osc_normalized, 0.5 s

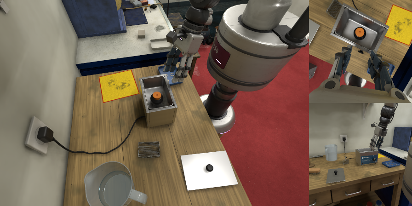R 423 130 177, 28 13 -95, 22 -97 -7, 56. Camera 588 541 595, -12 -56 -82, -98 21 0

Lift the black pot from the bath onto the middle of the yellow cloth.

[0.175, 0.170, 0.061, -0.055, -0.272, -0.287, 0.07]
